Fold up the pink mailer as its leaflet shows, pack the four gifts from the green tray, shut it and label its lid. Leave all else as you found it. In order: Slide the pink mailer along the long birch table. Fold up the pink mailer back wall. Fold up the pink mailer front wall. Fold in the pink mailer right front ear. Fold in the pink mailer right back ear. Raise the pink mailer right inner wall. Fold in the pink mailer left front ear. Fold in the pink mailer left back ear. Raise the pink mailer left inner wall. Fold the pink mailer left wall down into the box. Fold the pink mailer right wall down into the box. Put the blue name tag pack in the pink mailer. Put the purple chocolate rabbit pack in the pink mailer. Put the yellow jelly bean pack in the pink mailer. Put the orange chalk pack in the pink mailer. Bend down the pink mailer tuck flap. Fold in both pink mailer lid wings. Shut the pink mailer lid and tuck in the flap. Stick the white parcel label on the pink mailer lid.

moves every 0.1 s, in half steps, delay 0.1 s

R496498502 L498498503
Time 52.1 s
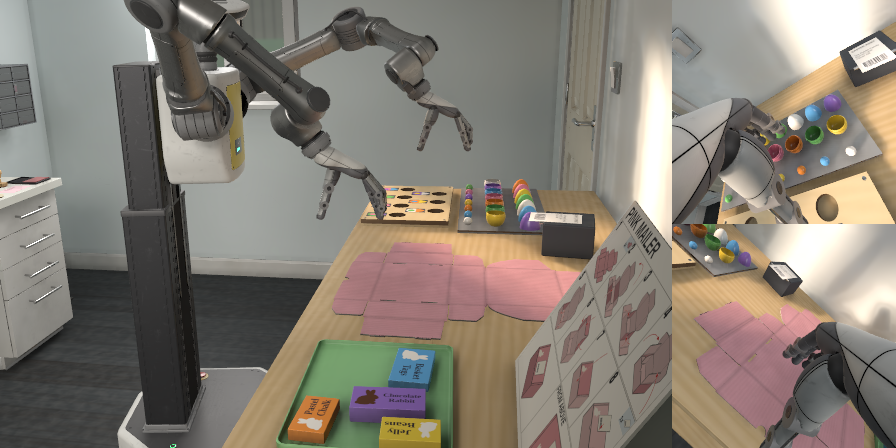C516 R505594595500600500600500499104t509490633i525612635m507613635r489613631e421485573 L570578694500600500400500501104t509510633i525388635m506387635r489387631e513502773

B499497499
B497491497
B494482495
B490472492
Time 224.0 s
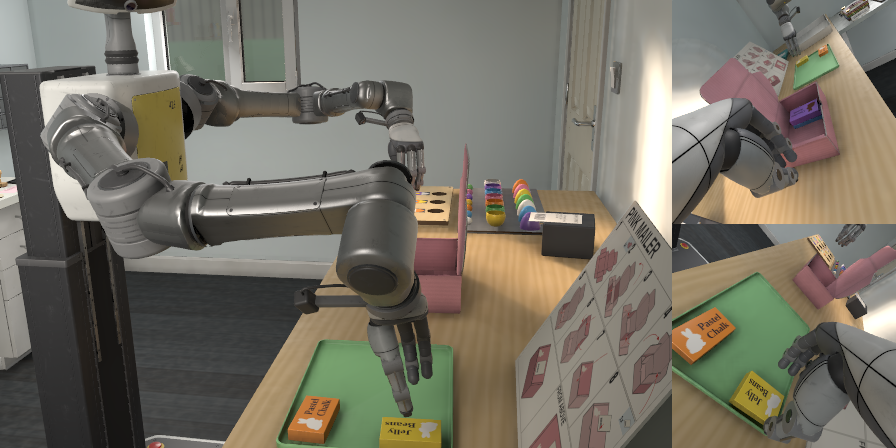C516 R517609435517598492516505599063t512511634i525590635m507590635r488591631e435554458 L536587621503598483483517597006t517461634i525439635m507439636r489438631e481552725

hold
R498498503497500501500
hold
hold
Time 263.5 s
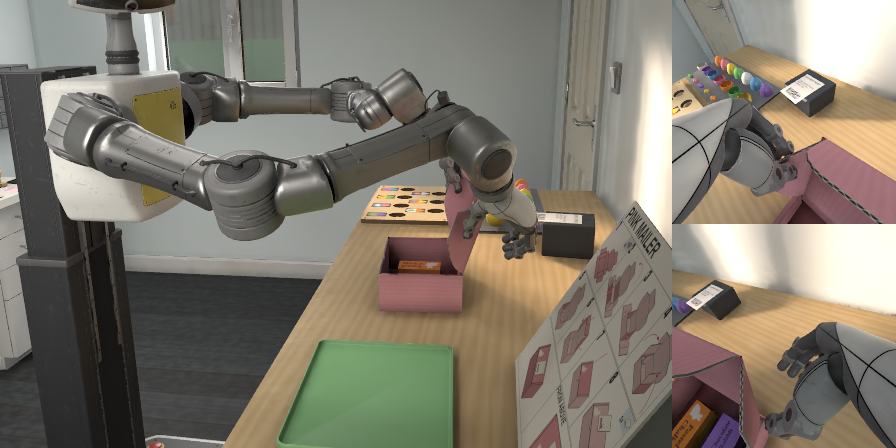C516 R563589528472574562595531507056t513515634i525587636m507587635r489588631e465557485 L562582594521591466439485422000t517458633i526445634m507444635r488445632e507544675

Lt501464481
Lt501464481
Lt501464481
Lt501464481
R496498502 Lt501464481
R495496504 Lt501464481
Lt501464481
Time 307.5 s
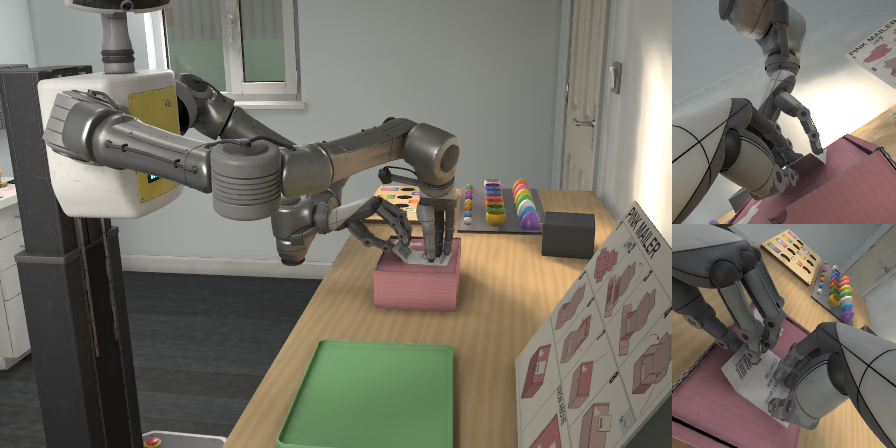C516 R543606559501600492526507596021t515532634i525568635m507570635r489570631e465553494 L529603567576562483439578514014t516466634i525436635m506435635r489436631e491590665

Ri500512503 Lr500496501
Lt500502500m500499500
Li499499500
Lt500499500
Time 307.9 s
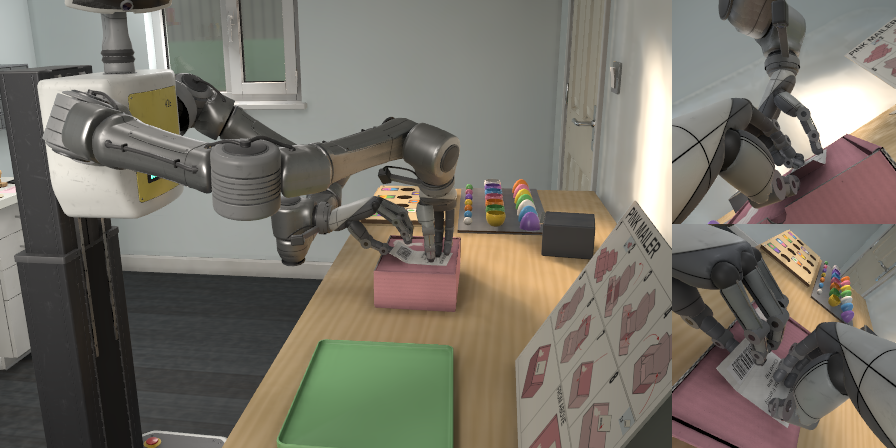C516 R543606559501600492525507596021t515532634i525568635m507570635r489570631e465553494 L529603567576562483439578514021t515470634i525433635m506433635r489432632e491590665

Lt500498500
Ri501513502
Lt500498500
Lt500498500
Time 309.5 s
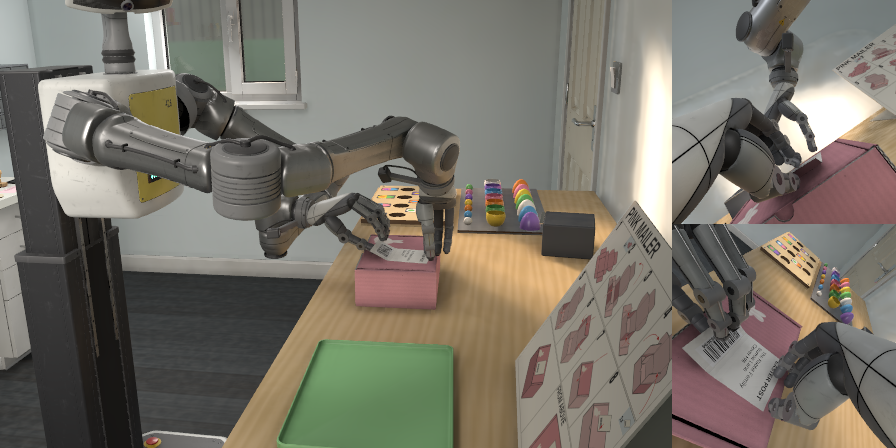C516 R543605560501600493525507597024t515532634i526573636m507570635r489570631e465553494 L516601570573563475441577522017t516466634i524433635m507433635r489432632e491591672

Ri499505501 L497498501
Ri499504501 Lt500501500
Ri500503501
Ri500503501
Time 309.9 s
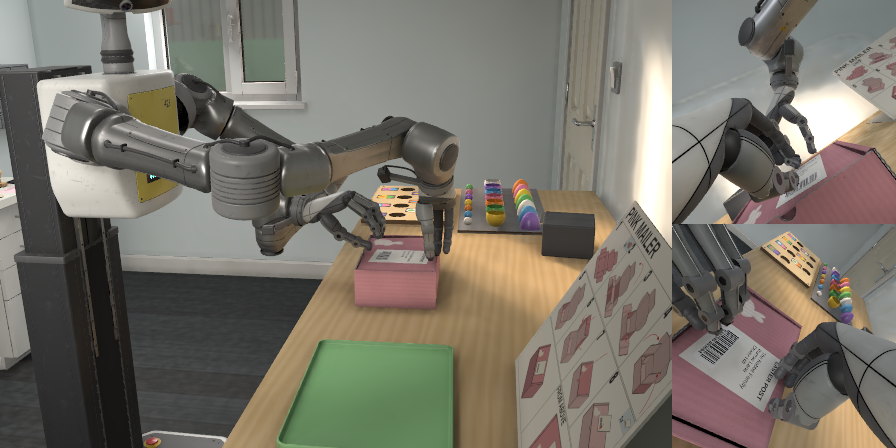C516 R543605560501600493525507597023t515532634i525572636m507570635r489570631e465553494 L515601570573564474440577522017t516466634i524433635m506433635r489432632e490591672

Ri500502501 L503500499
hold
Ri499502501 L503500499
Ri499501500
hold
Ri499500500 Lt500501500i500499500m500498500r500499500
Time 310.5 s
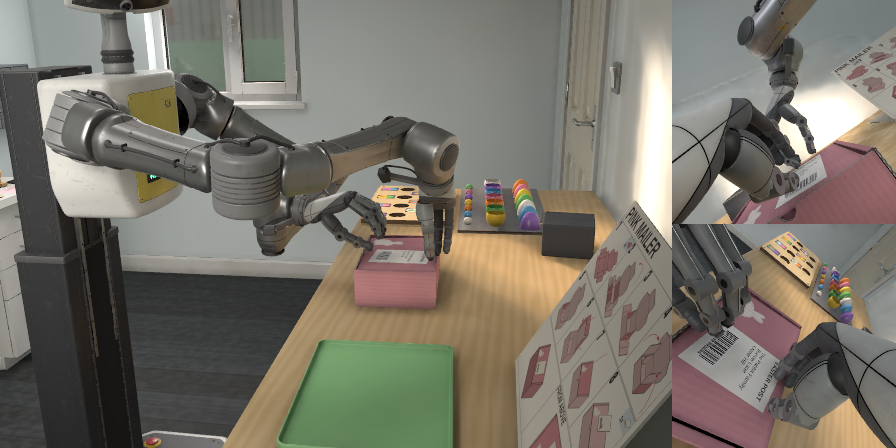C516 R543605560501600493525507597023t515532634i525572636m507570635r489570631e465553494 L516601570573564474440577522017t516466634i524433635m507433635r489432632e490591672

L502496508501500505500t499505500i500495500m500495500r500495500
L506490517504500514500t499508500i500492500m500492500r500492500
Ri499499500 L512480535506502529500t498510500i500490500m500490500r500490500e510472538
L520472550508502542500t498510500i500490500m500489500r500490500e516456557
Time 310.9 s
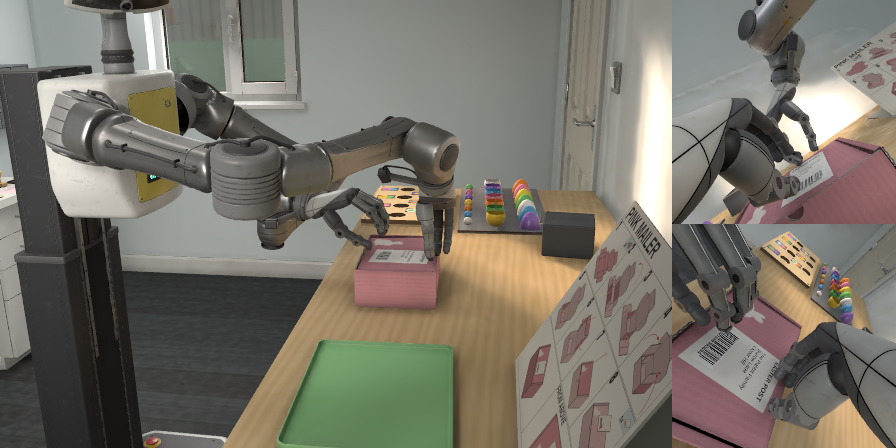C516 R543605560501600493525507597023t515532634i525572636m507570635r489570631e465553494 L516600572568569475435573523030t515472634i524426635m507426635r489426632e491590674

Ri499498500 L533474560510502554500t498510500i500489500m500489501r500489500e518442570
L546482561513504563500t498511500i500489500m500490501r500489500e516434573
L559496554513504565500t498511500i500489500m500490500r500489500e515428566
Ri500498500 L566508547513504565500t498511500i500490500m500490500r500490500
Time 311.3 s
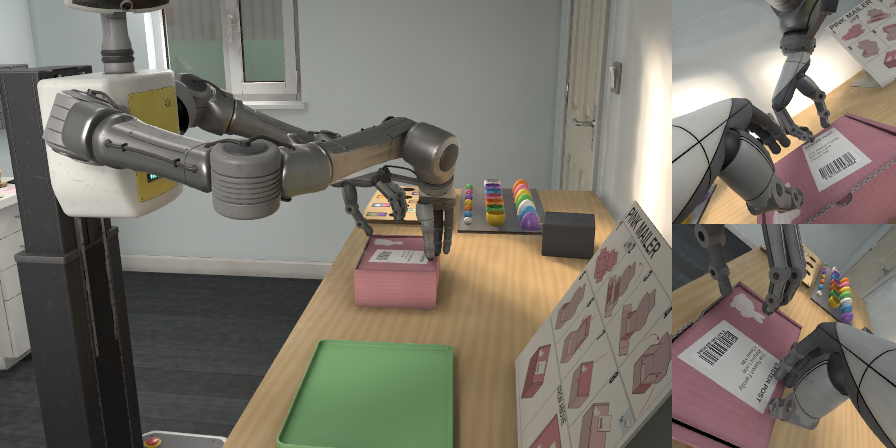C516 R543605560501600493525507597022t515532634i525571636m507570635r489570631e465553494 L524597586530593481411535530061t512488634i525410635m507411636r488410632e495576690

L561518535511502557500
Ri500497500 L548524525507502543500m500496500
L529530514504502525500
L513532505
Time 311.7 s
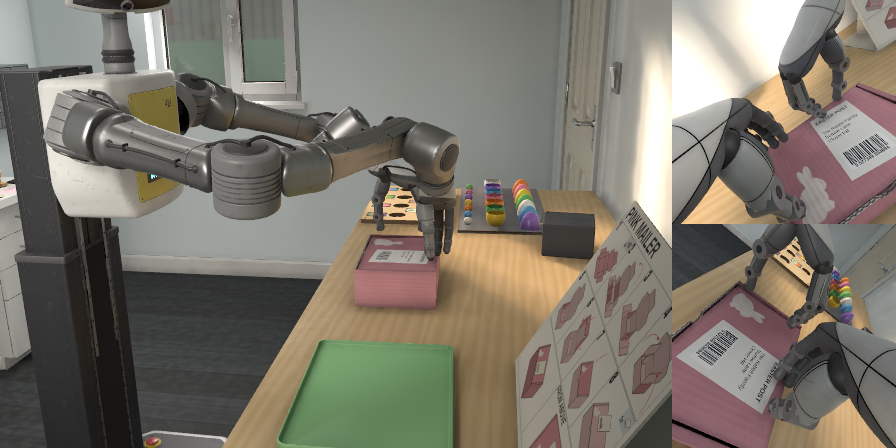C516 R543605560501600493525507596022t515532634i525570636m507570635r489570631e465553494 L533602592499599486406504533075t511495634i525404635m507404636r488403632e496568695

Ri499497500 L503530499
L498528499
R489512503497506501500 L498518499
R478508518497512501500
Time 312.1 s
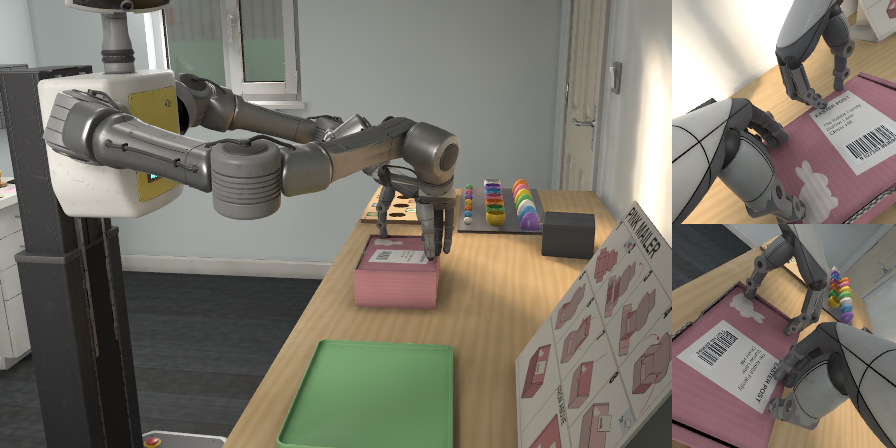C516 R543605560501600493526507596022t515532634i525570636m507570635r489570631e465553494 L534606592499599486406504533075t511495634i525404635m507403634r488403632e495570695

R476506530497510501500i499498500 L498514499502498504500t500502499
R484504537i500502501 Lt500496500i500502500m500501501
R487502518i501505502m500501501 Lt500490500i500505500m500501501
R487502486i501506502 Lt500499500i500499500m500498501
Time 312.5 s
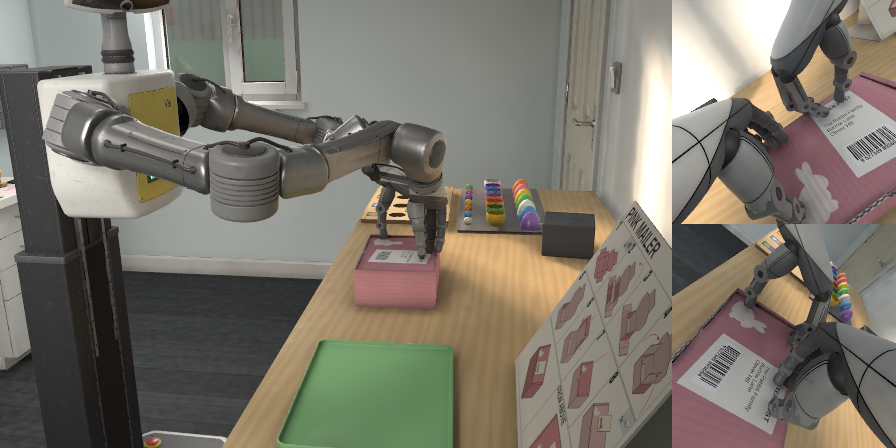C516 R540606566500600492531508595018t515532634i523563634m506568634r489570631e464553493 L534606592500599486405504532074t511496634i525405635m507405634r488403632e495571695

R485502457i501507501m500501501 Lt500499500m499498502
R482506446 Lm499498502
R483506444i501501500 Lt500501500
R481506448 Lm499497502
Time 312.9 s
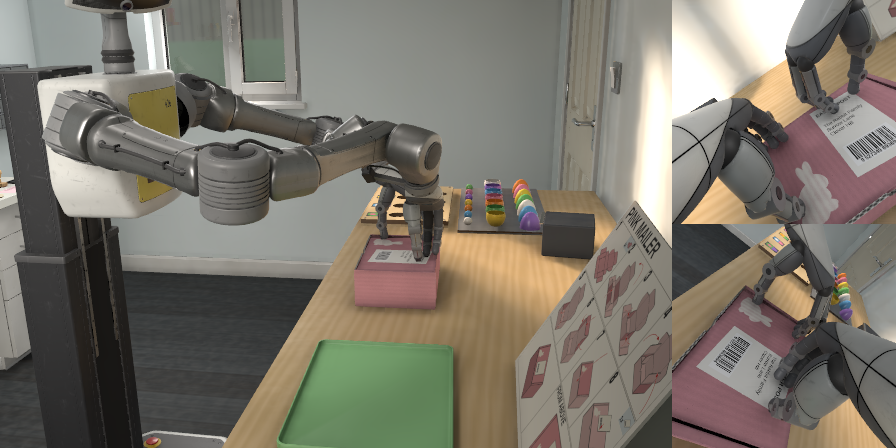C516 R537605559501600492531507595023t515532634i525572636m506570636r489570631e461553489 L534606592500599486405504532073t511494634i525404635m507405634r488403632e495571695

R462506469
R432508498i500497499e465494461
R439508525e481498480 Lm499496503
R473506540
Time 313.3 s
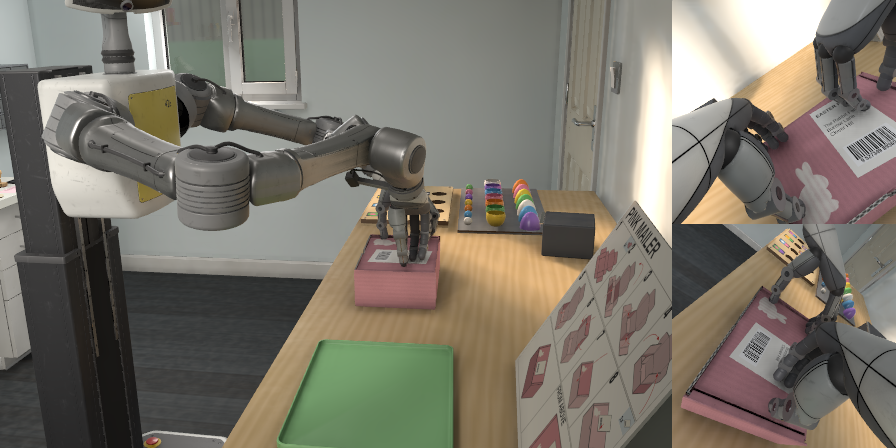C516 R527606555501600492531508595021t515532634i525569635m506569635r489570631e454553480 L534606592500599486405505532074t511495634i525404635m506405635r489403632e495571695

R504504549 Lm499495503
R516502553499500502500i500502501
R516502553i500503501 Lm499495502
R512502551
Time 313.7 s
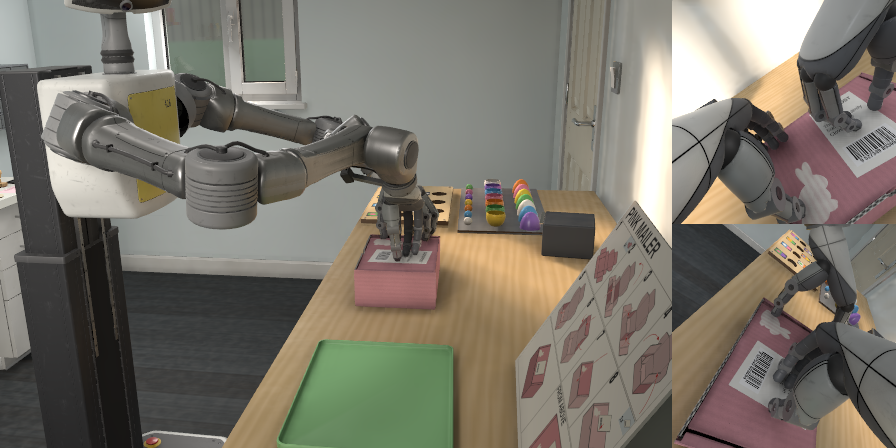C516 R529606565500600491531508595020t515532634i525567635m506568635r489570631e459554486 L534606592501599486405505532074t511495634i525404635m506405636r488403632e495571695

R484504544i500504501m500503500 Lm499494502
R446504534i501505502m500503501
R436504507
R457504478 L497516501501500505500m499493501
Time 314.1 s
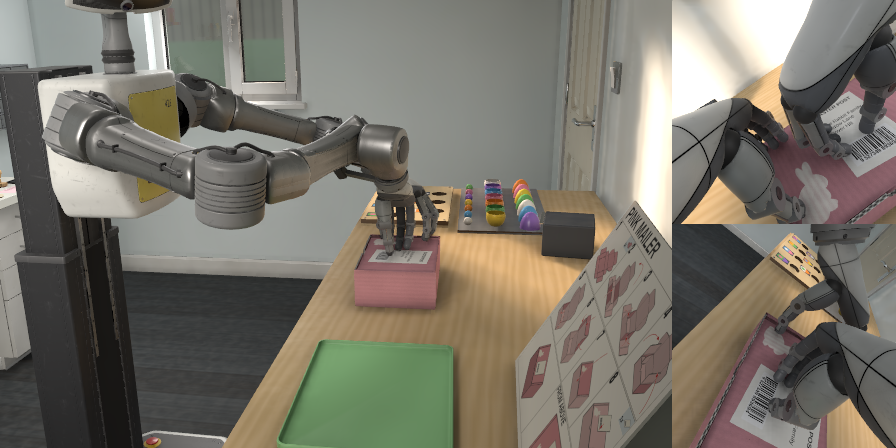C516 R522606572501600491531508595022t515532634i525569636m506571636r489570631e458555486 L534606592501599486405505532074t511495634i525404635m506404636r488403632e495571695

R477506455i501503501m500499500
R484506447i500501500 Lm500494501
R483508444i500498499
R484506447i499497499e469486469
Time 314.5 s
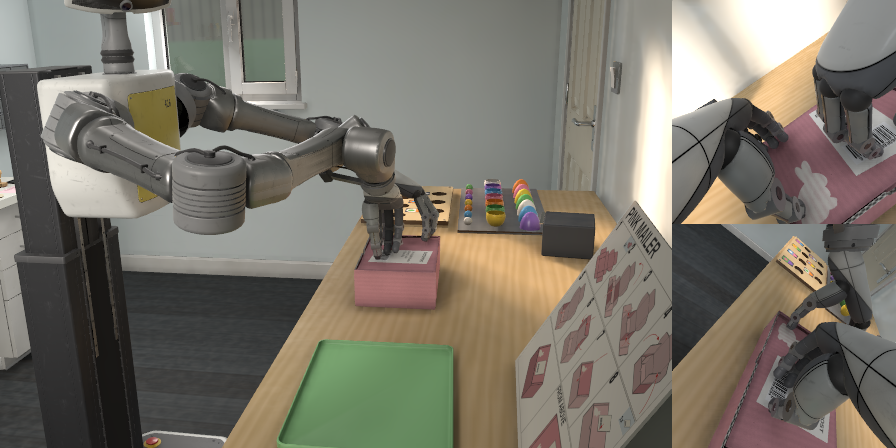C516 R518606564501600492531507595024t515532634i526574637m506570636r489570631e454555481 L534606592501599486406505532075t511495634i525404635m506404635r488403632e495571695

R488496461i499496499e480486479
R494482478i499496499e492486491
R498480492e499488497
R498486499
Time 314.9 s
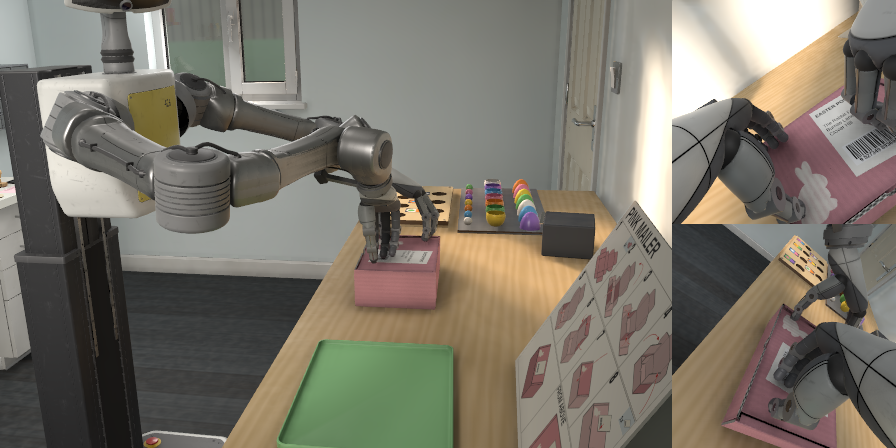C516 R517604557500600492531508595022t515532634i525570635m506570636r489570631e449552476 L534606592501599486405505532074t511495634i525404635m506404635r488403632e495571695

Lm500493502
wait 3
R500500500 Lm500493502
R503502499
Lm500492502
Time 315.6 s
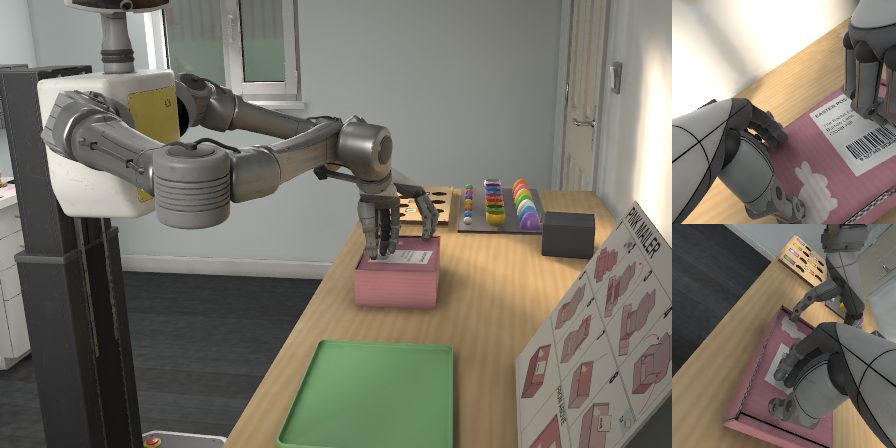C516 R516603557500600491531508595022t515532634i525570635m506570636r489570631e449551476 L534606592501599486405505532075t511495634i525404635m507404635r488403632e495571695

hold
hold
R498478496t499497500i500503500m500503499r500503500 L494496506t500497500i500502500m500500501r500502500
R497454489t499493500i500507500m500507499r500507500 L491474516501502505500t501495500i500505500m500504501r500504500
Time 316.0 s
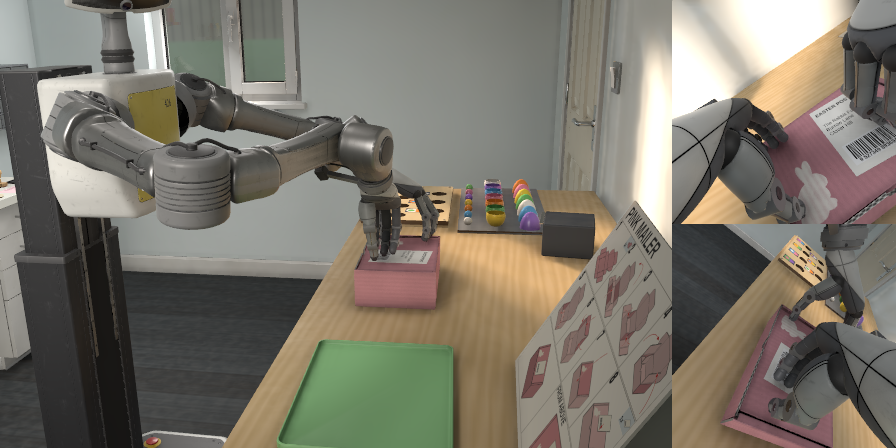C516 R517603557500600491531508595022t515532634i525570635m506570636r489570631e449550476 L534606592501599486405505532075t511495634i525404635m507404635r489403632e495570695

R494432471501504498500t498491500i500510500m500509500r500510500 L496448539502504504500t501495500m500505500r500504500e502452533
R489420447503508499500t498490500i500511500m500510500r500510500 L502430565506508501500m500505499r500503500
R483424412505514499500t498490500i500510500m500511500r500510500 L512432592510514499500t500492500i500504500m500502499
R483438389507520499500t498489500i500510500m500511500r500510500 L523444610513520498500t501479498i500512499m500506499
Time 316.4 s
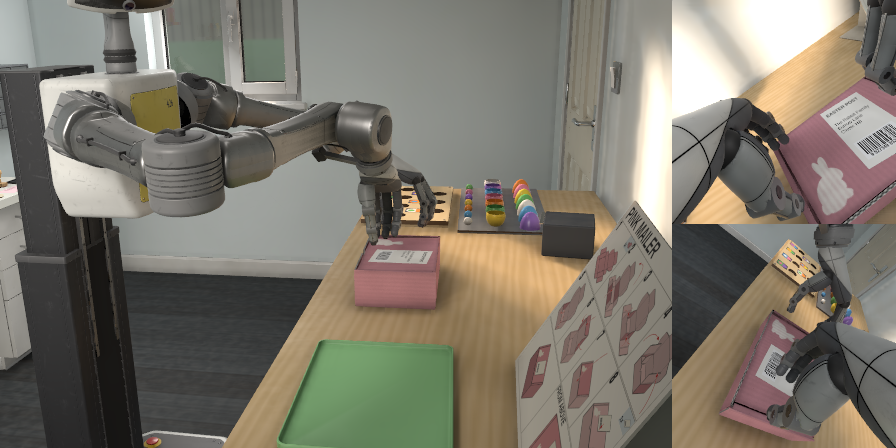C516 R516592551500600492534507594041t514522634i525580635m506579635r489580631e445544472 L534598599499599488406503535065t512490634i525408635m507408636r489407632e494563702

R484452378509522500500t499492500i500508500m500508500r500508500 L530454614513520498500t500501500i500499500m500501500
R488456385509520500500t499495500 L529460606513518498500i500496500m500499500
R489466411506516501500e448476475 L522468582511514497500
R491476439504512500500e467480486 L514478556508510498500i500498500
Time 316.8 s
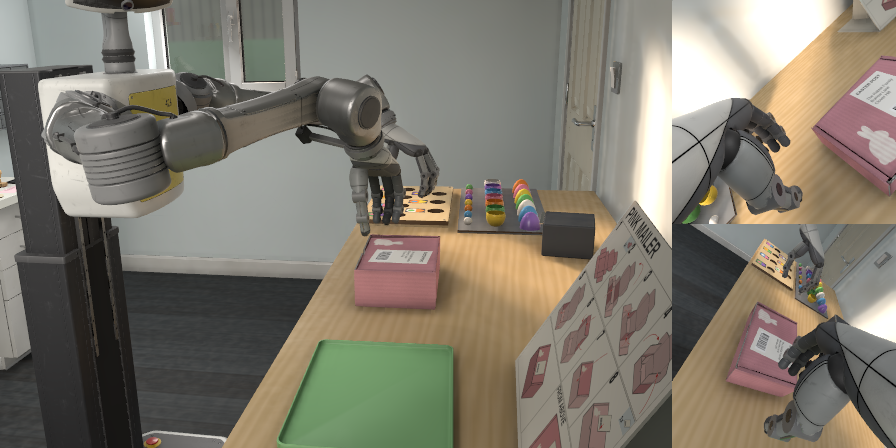C516 R513581528500600498546501589063t512512634i525591635m506591635r489591631e429538461 L539588621499600497412501547058t513485634i525411635m507410635r489408632e487550719

R494488471 L506488529
Lt500501500
R500498500 L499498502
hold
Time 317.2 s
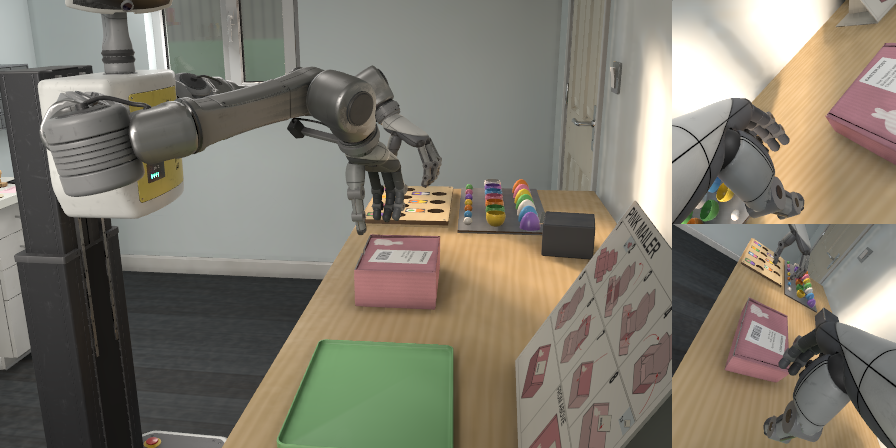C516 R512577520500600501551499586064t512511634i525591635m506591635r489591631e423535459 L541585629500600500414500551063t512489634i525409635m507409635r489408632e484546724

hold
hold
R496498502 L496498500
R495498501 L495498501
hold
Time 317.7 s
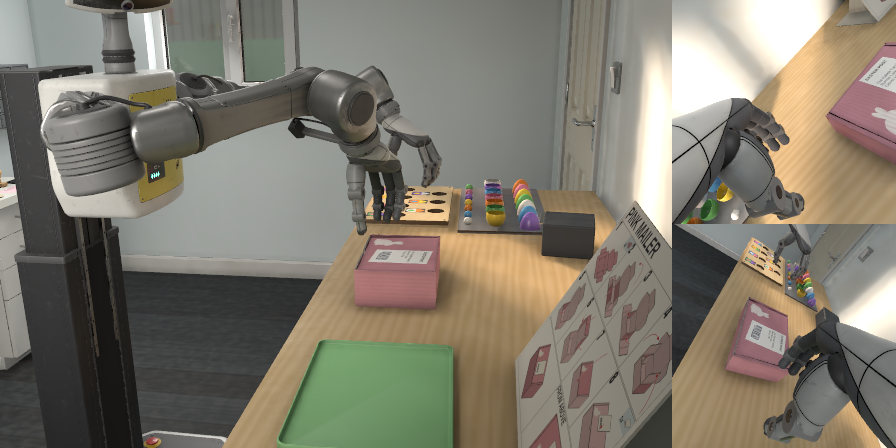C516 R512577520500600500551500586064t512511634i525591635m506591635r489591631e423535459 L541585629500600500414500551064t512489634i525409635m507409635r489408632e484546724

hold
hold
hold
hold
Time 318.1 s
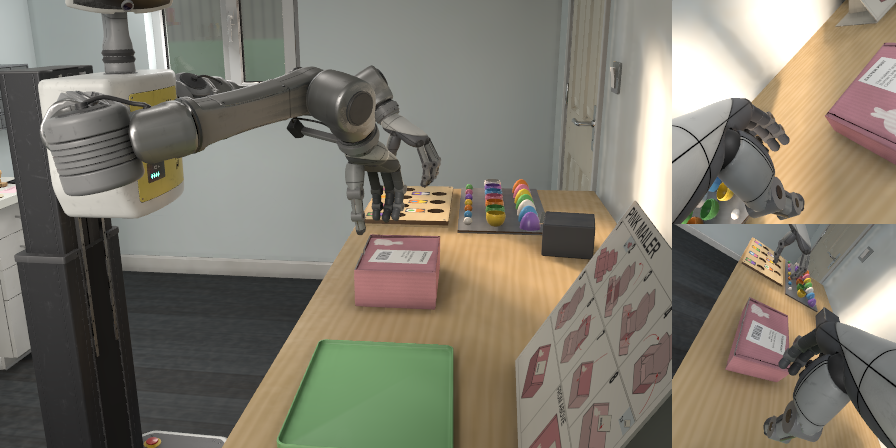C516 R512577520500600500551500586064t512511634i525591635m506591635r489591631e423535459 L540585629500600500414500551064t512489634i525409635m507409635r489408632e484546724

hold
hold
hold
hold
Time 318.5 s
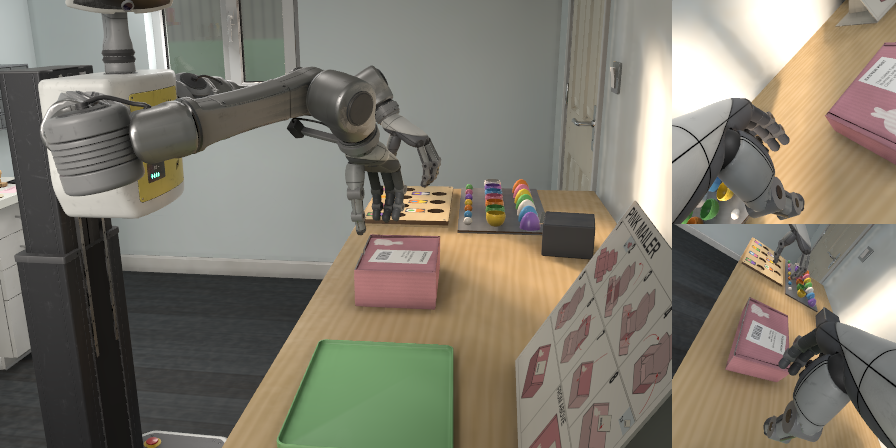C516 R512577520500600500551500586064t512511634i525591635m506591635r489591631e423535459 L540585629500600500414500551064t512489634i525409635m507409635r489408632e484546724

hold
hold
hold
hold
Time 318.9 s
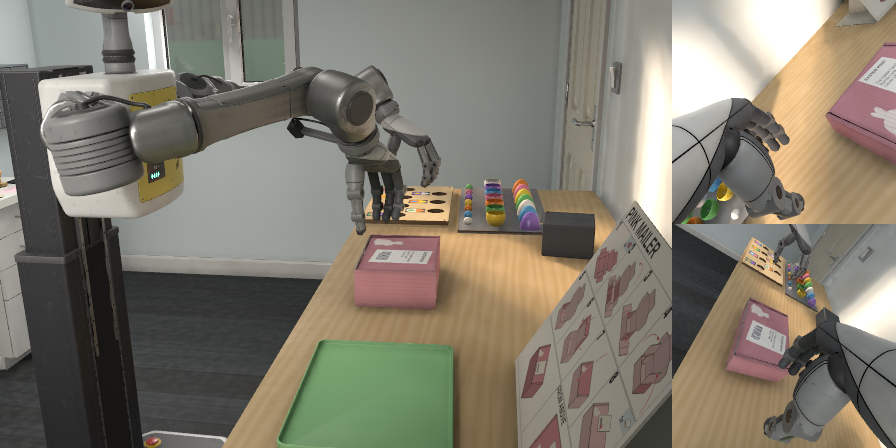C516 R512577520500600500551500586064t512511634i525591635m506591635r489591631e423535459 L540585629500600500414500551064t512489634i525409635m507409635r489408632e484546724

done
